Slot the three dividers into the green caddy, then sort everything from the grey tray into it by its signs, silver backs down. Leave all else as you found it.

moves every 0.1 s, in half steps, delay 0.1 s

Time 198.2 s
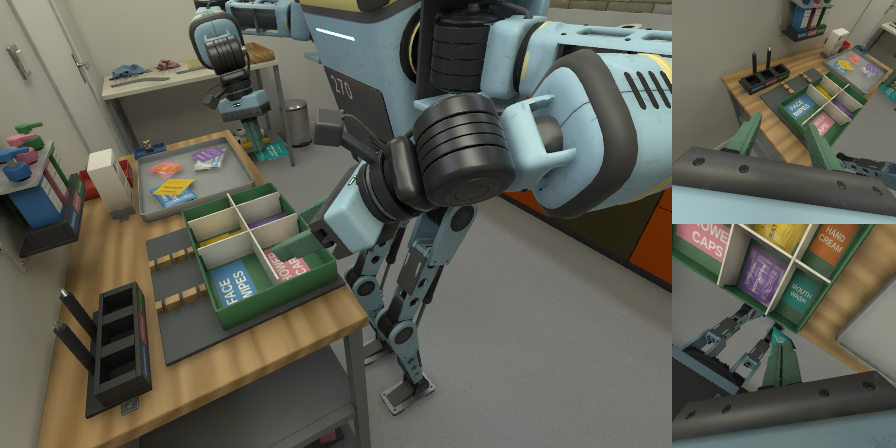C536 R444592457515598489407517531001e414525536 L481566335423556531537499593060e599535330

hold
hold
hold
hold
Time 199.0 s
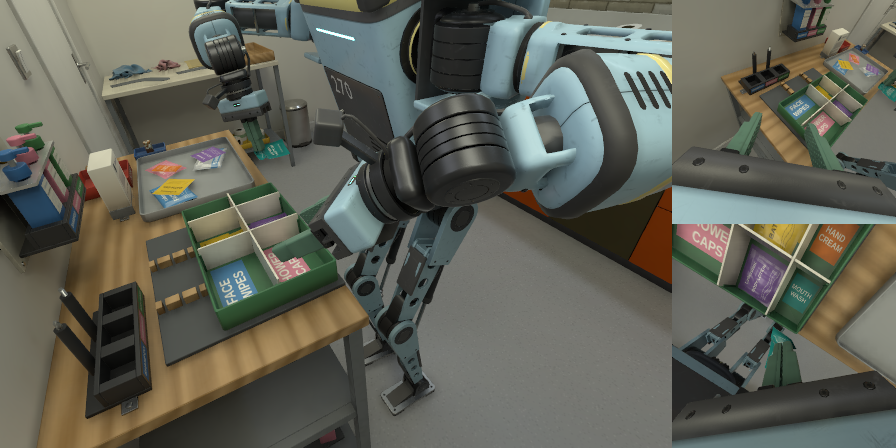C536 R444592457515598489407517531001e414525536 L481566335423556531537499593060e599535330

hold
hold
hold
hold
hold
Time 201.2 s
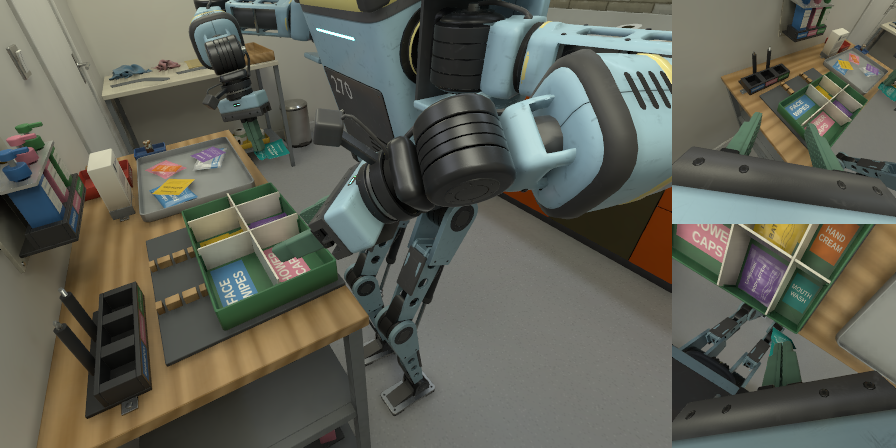C536 R444592457515598489407517531001e414525536 L481566335423556531537499593060e599535330

hold
hold
hold
hold
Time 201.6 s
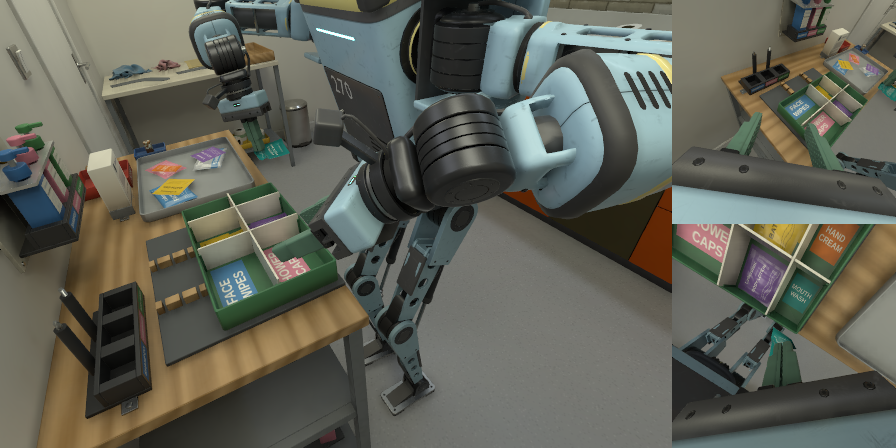C536 R444592457515598489407517531001e414525536 L481566335423556531537499593060e599535330

hold
hold
hold
hold
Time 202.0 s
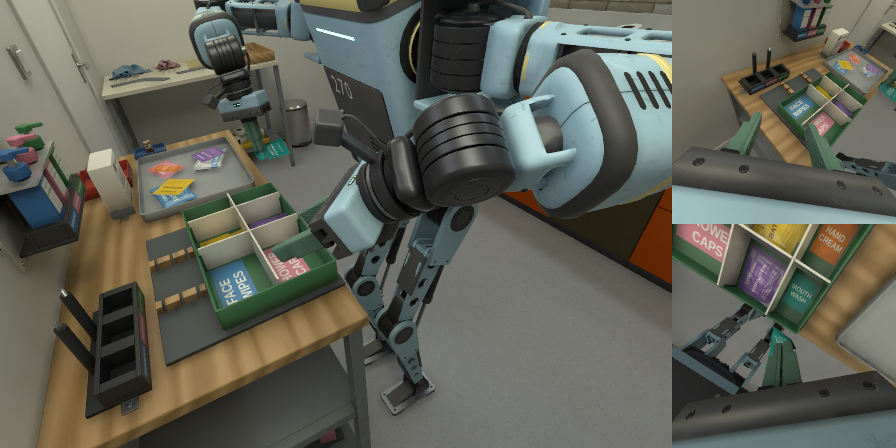C536 R444592457515598489407517531001e414525536 L481566335423556531537499593060e599535330

hold
hold
hold
hold
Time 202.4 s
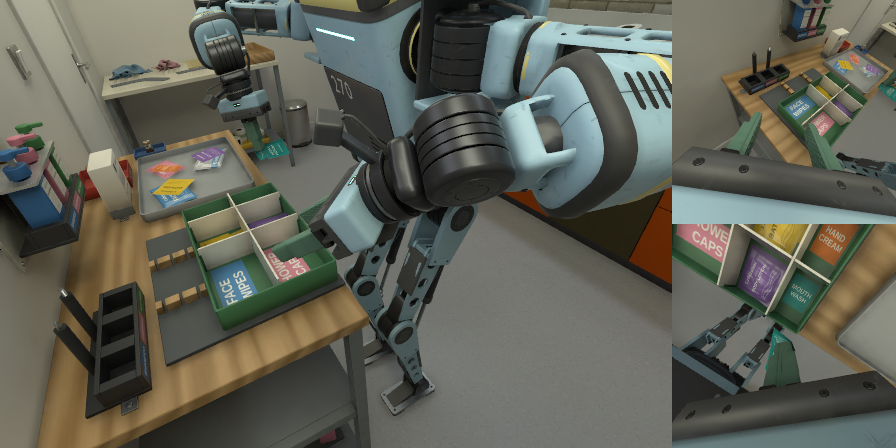C536 R444592457515598489407517531000e414525536 L481566335423556531537499593060e599535330

hold
hold
hold
hold
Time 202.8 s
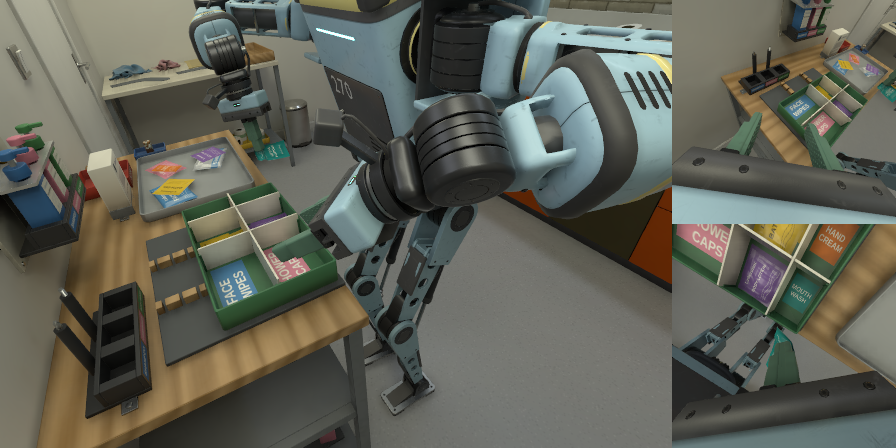C536 R444592457515598489407517531000e414525536 L481566335423556531537499593060e599535330

hold
hold
hold
hold
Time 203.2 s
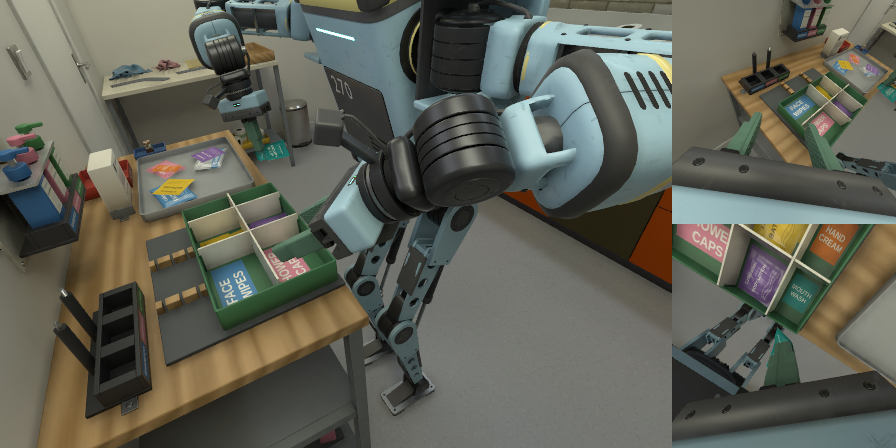C536 R444592457515598489407517531000e414525536 L481566335423556531537499593060e599535330

hold
hold
hold
hold
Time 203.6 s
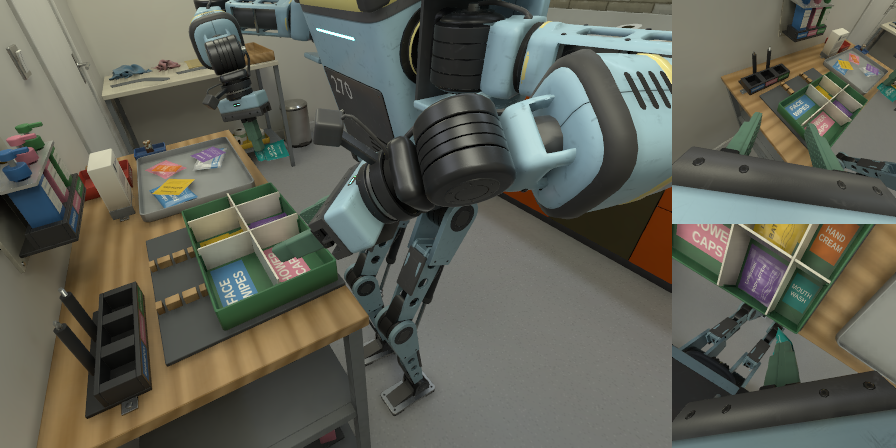C536 R444592457515598489407517531000e414525536 L481566335423556531537499593060e599535330

hold
hold
hold
hold
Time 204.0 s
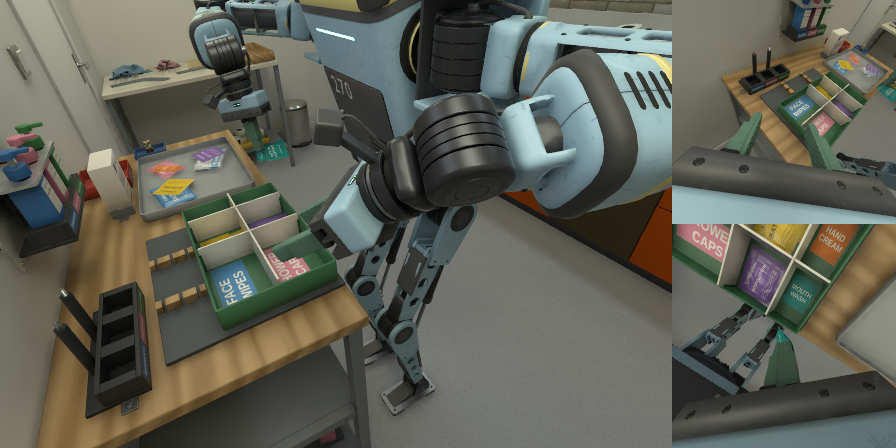C536 R444592457515598489407517531000e414525536 L481566335423556531537499593060e599535330

hold
hold
hold
hold
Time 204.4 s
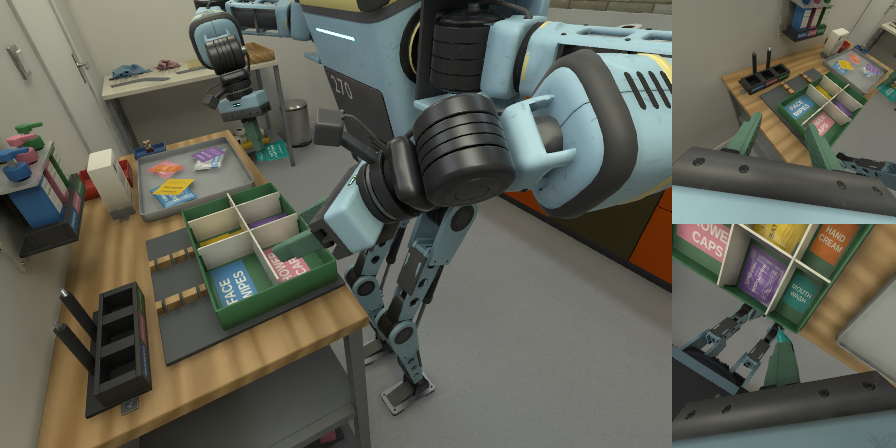C536 R444592457515598489407517531000e414525536 L481566335423556531537499593060e599535330

hold
hold
hold
hold
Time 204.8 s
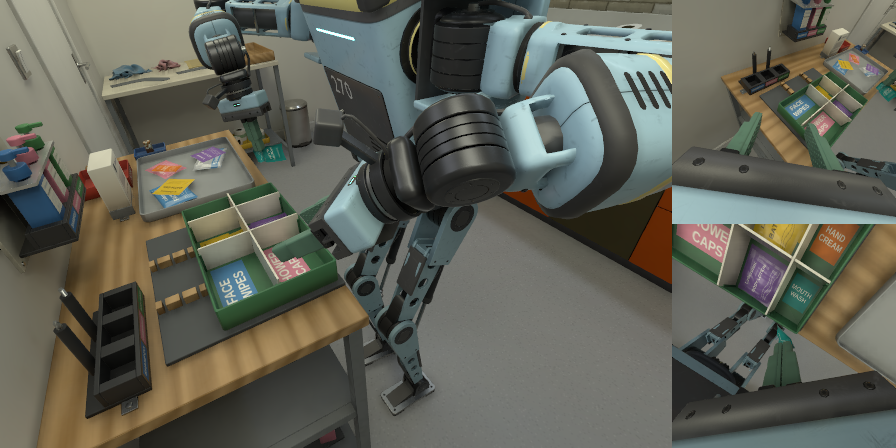C536 R444592457515598489407517531000e414525536 L481566335423556531537499593060e599535330

hold
hold
hold
hold
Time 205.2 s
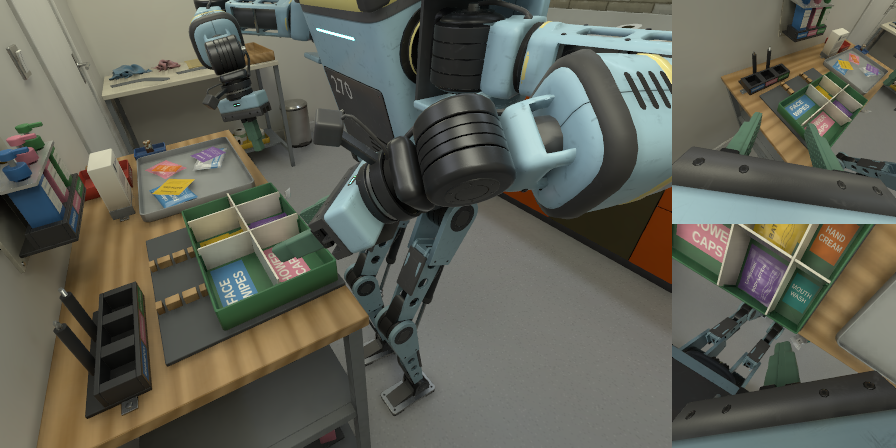C536 R444592457515598489407517531000e414525536 L481566335423556531537499593060e599535330

hold
hold
hold
hold
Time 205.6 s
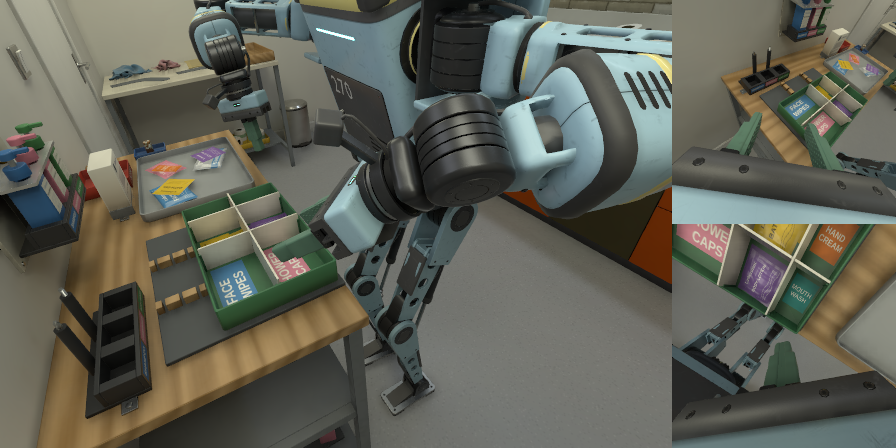C536 R444592457515598489407517531000e414525536 L481566335423556531537499593060e599535330

hold
hold
hold
hold
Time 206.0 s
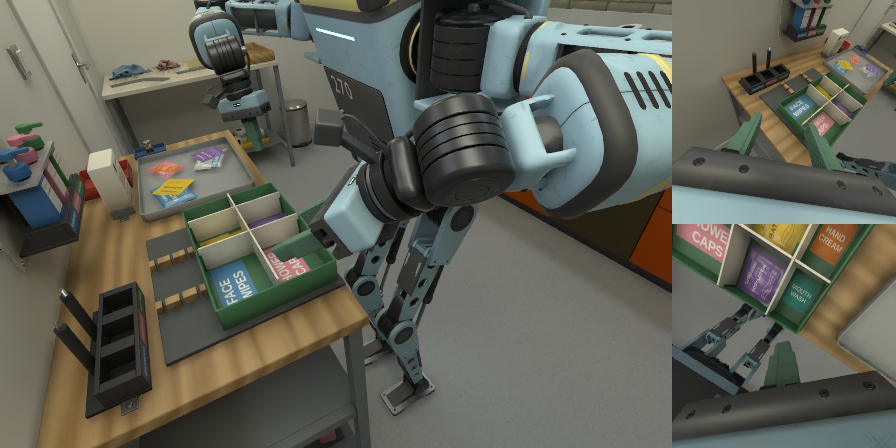C536 R444592457515598489407517531000e414525536 L481566335423556531537499593060e599535330

R499500497
R494502493497504503500e501494498
hold
hold
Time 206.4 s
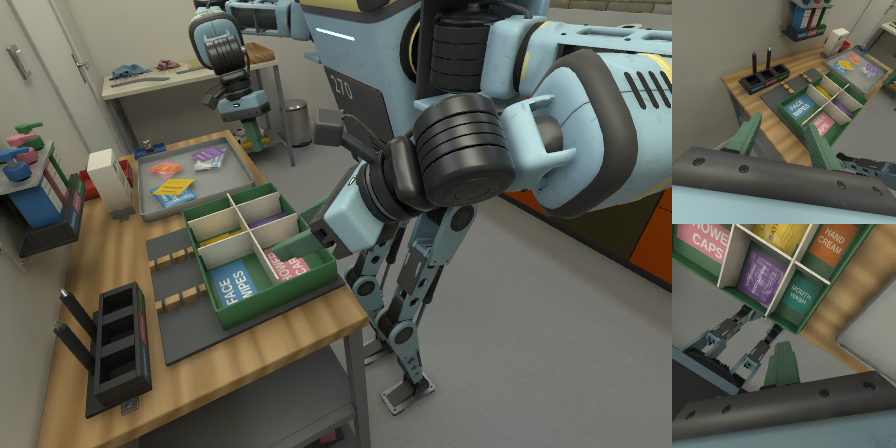C536 R443592457514598488407517532000e414524536 L481566335423556531537499593060e599535330

hold
R486504503497496503509
R469508506492490508522
R451514511486484511500
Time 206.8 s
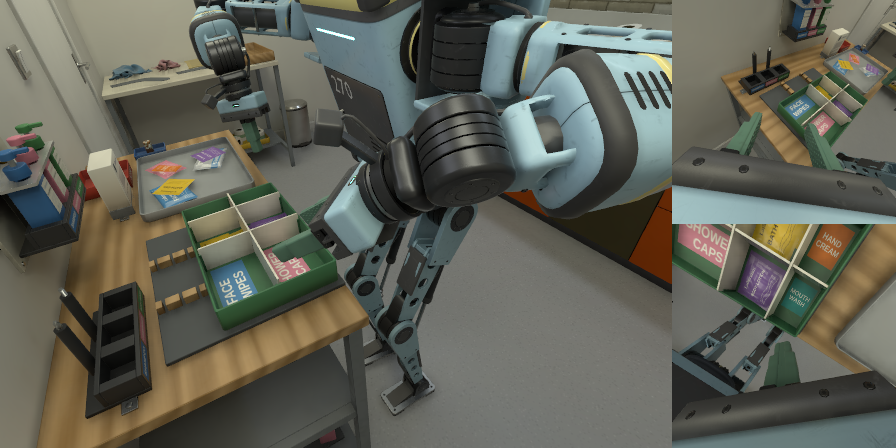C536 R442593457512598487406516531000e415524537 L481567334423556531537499593060e599535330

R438516512482480516522
R428518514481476518500
R424520515482474516510
R420522518484474512500
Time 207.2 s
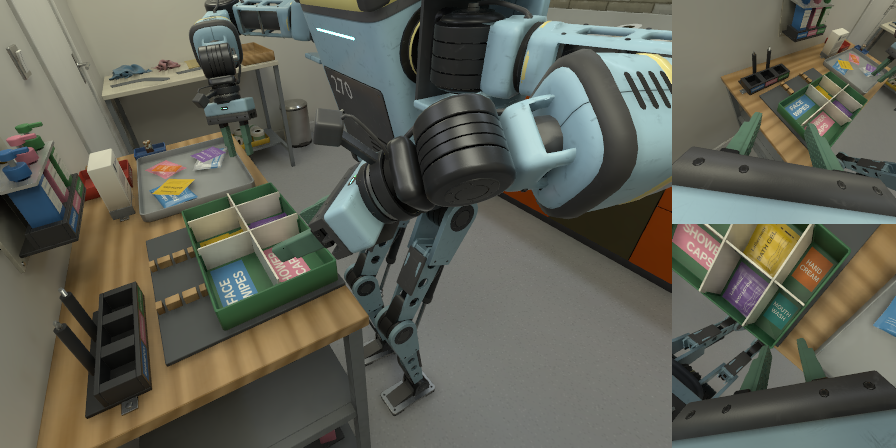C536 R429596459504597476402508515037e419528548 L481566335423556531537499593060e599535330

R415524520486470511500e520510533
R412524522492468508500
R411526524498466505500
R413528525503466503500
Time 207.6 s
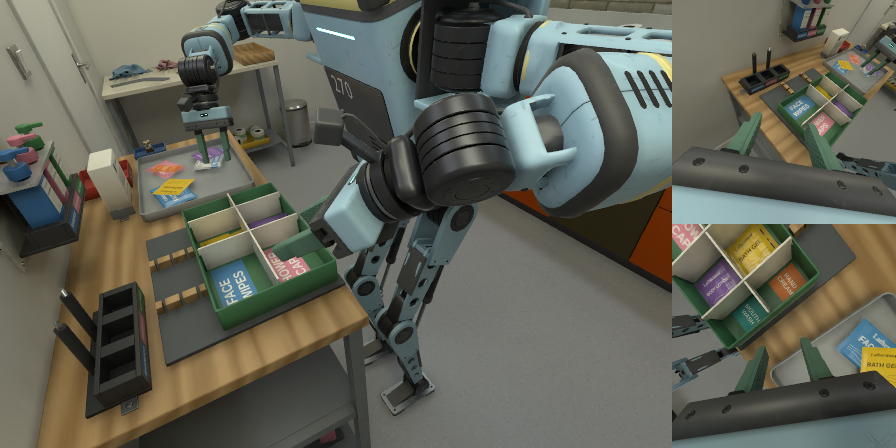C536 R410601464503595468400501493046e423531555 L481566335423556531537499593060e599535330

R414526526509466504503
R422524525516470507500
R426524524519472511500
R430524524521474511500
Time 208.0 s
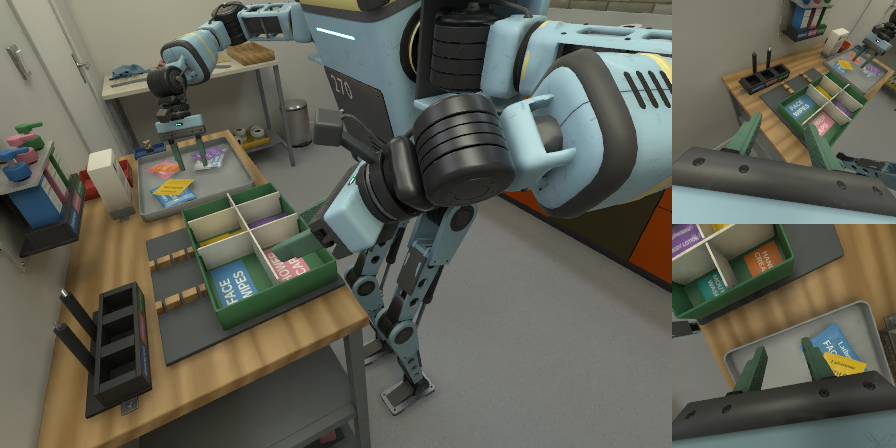C536 R391607470508597476405500469049e420533550 L481566335423556531537499593060e599535330

R435522524523476512500e478494455
R438520523523478512500
R444520519521482511500
R464522513514488508500
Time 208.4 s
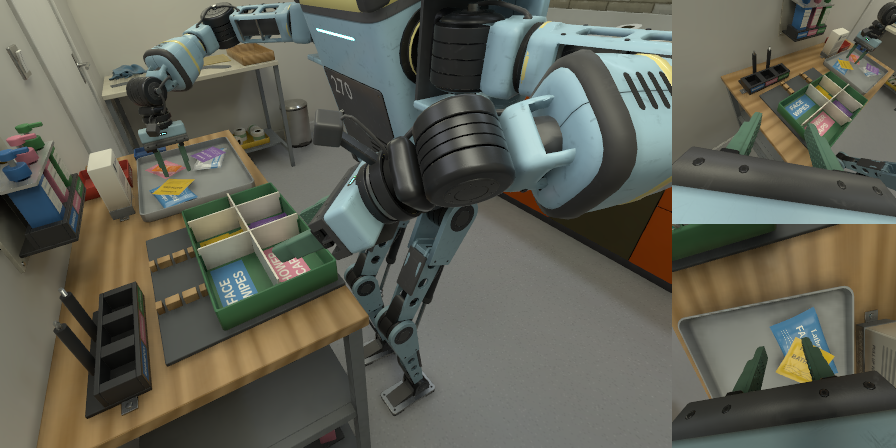C536 R377612476502600493413499451049e415533540 L481567335424557531537499593060e599535330

R484524506507494505500
R495516502
hold
hold
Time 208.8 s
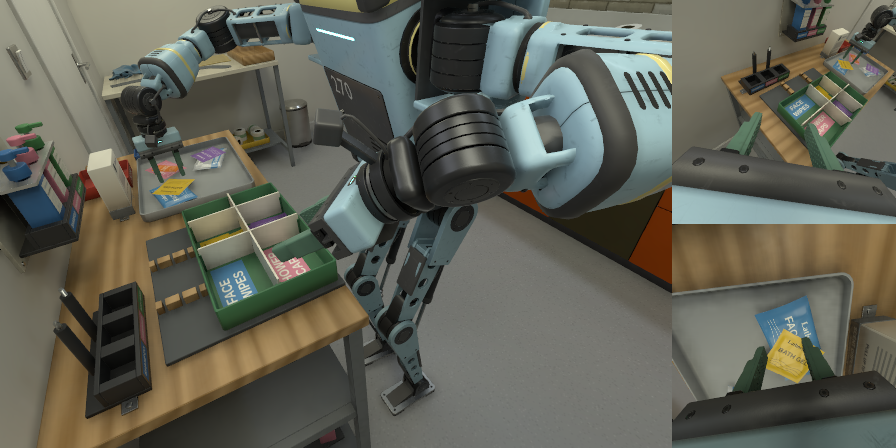C536 R372616477499600500416499446049e414535536 L481566335423556531537499593060e599535330

hold
hold
R498520499
R498540499
R498548499501500498500
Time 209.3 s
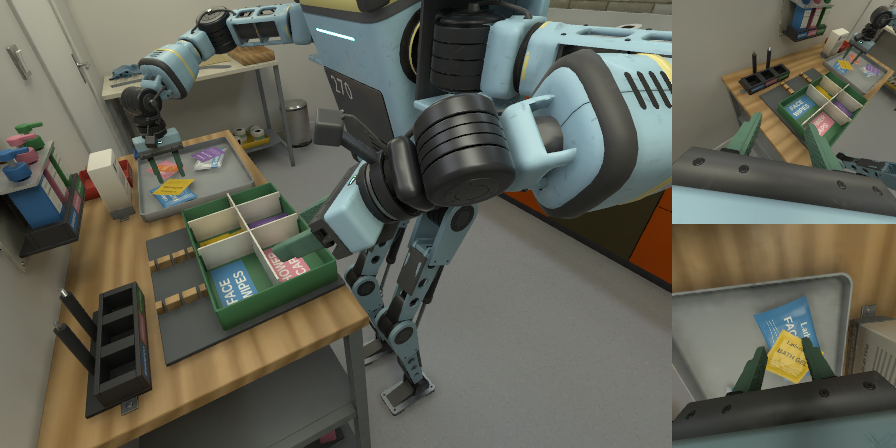C536 R371618477499600500416499446049e414535535 L481566335423556531537499593060e599535330

R496542498
R498532499
R501522498
R503512499
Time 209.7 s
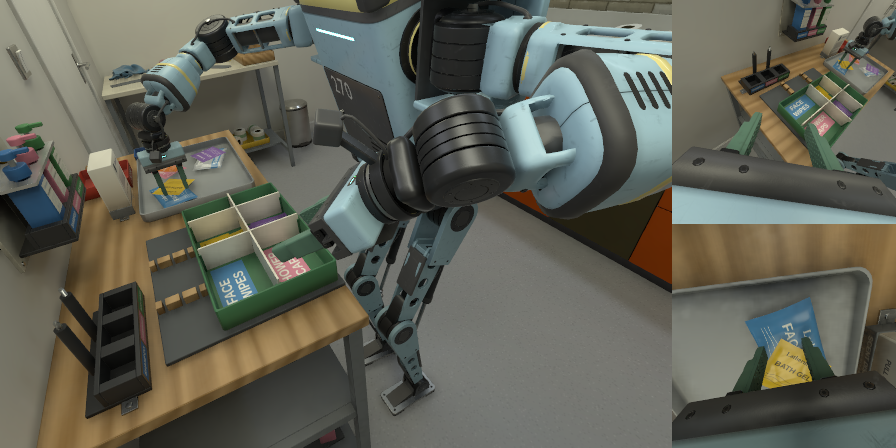C536 R371627477499600500416500446049e413540533 L481566335423556531537499593060e599535330

hold
R499500502
hold
hold
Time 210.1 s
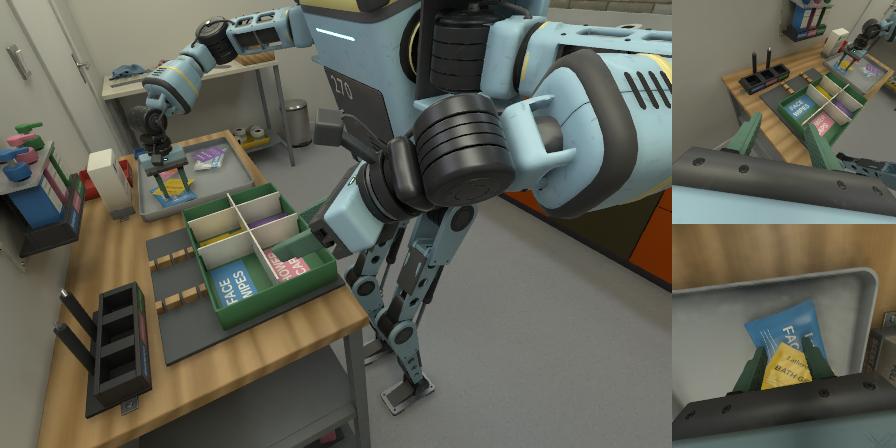C536 R371629477499600500416500446049e413541532 L481566335423556531537499593060e599535330

hold
R500502500
R500506500498500499460
R500506500498500499460
R500502500500500500460
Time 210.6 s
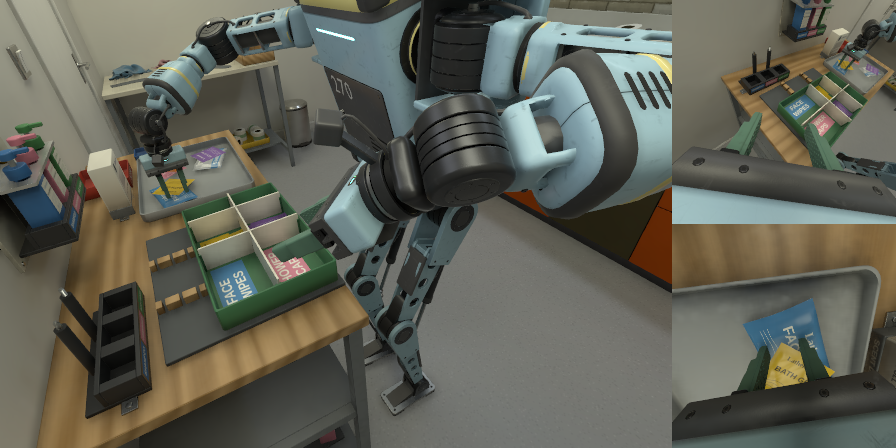C536 R371629477500600500416500446034e413541532 L481566335423556531537499593060e599535330

hold
hold
hold
hold
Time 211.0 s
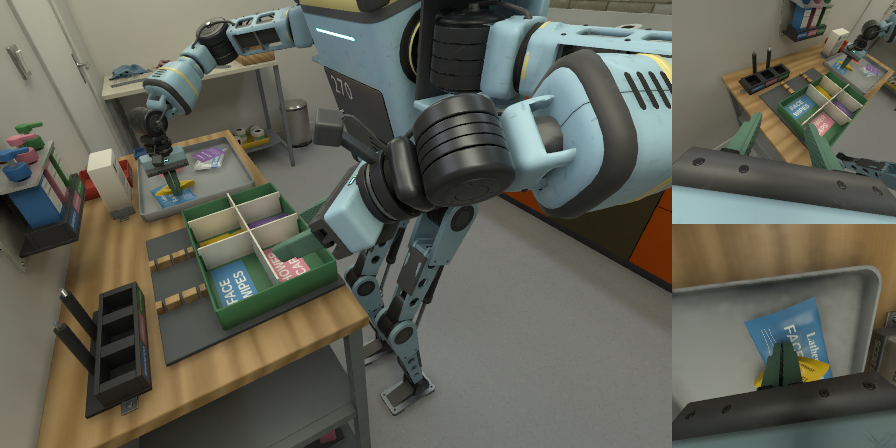C536 R371630477500600500416500446002e413541532 L481566335423556531537499593060e599535330

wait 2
R500484500
R500466500
R497448503
R495436507e504464515
